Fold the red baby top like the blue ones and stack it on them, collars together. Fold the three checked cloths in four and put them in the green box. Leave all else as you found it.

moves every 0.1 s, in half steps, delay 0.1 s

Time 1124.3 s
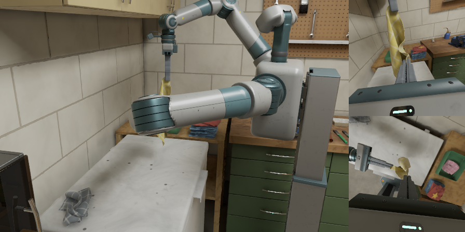C518 R493566596499600501505499600002e566478635 L492605575523525594597501476002e488558434

R518518513487542506500e516514550 L497488482477510508500
R518518513487542506500e516512548 L497488482477510506500
R517520516487542506500 L496490485477510508500
R516520514485544506500e520508539 L496490485477510506500e501422532
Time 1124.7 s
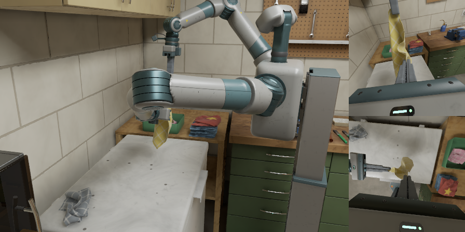C518 R496569598494600494529507595002e570479643 L491603572527538588595501470002e488541437

R516520512485542504500e517514544 L496492485477510508500e503432530
R516520512484542502500e515516544 L498492484477508508500e506438525
R516520514486542500500e511522545 L498492484477506508500e506440527
R514522514484542499500e507526547 L496492485475504508500e508440527
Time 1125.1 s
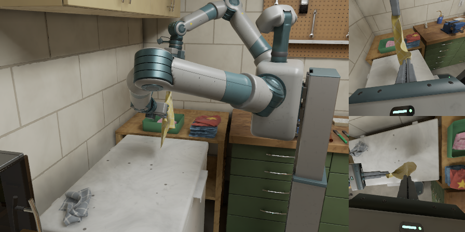C518 R498573600490599487552516584002e574480650 L490602569530550581594500465002e489529441

R516522514483542497500e507526545 L496492486475504510500e509440529
R516524514483540495500e507528545 L496492486475504510500e509440531
R516524514483540495500e507530547 L496492486475502510500e511442533
R516524512483540495500e509530545 L496492485475502510500e511446533
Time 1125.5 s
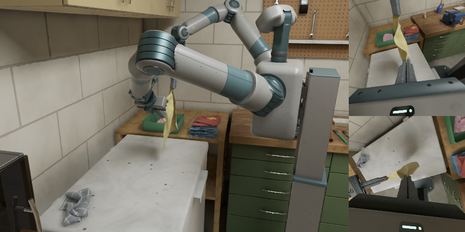C518 R500577602488597481571522567002e577483657 L488601567529562573593500463002e491519445

R514524512483542497500e509530545 L496490486475502510500e511450533
R514524512483542497500e511532545 L498492486476504512500e510454535
R514526510483540497500e512530541 L498492486475504510500e508458535
R514526510483540495500e512530539 L498494488475504510500e506462538
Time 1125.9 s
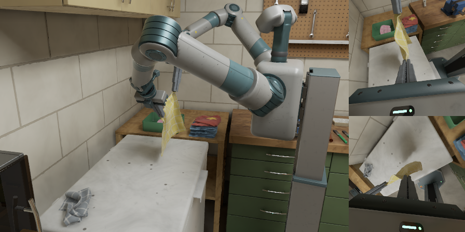C518 R502581604485595474585526545002e579488665 L487600564526574563592500462002e493510450

R514526510483540495500e510530539 L496494490475502510500e506464538
R511524508483540495500e510528535 L499496492475502510500e504466540
R511524506483540493500e510530535 L499496492477502510500e507464541
R511524506482538491500e505534534 L501496492479502509500e509466541
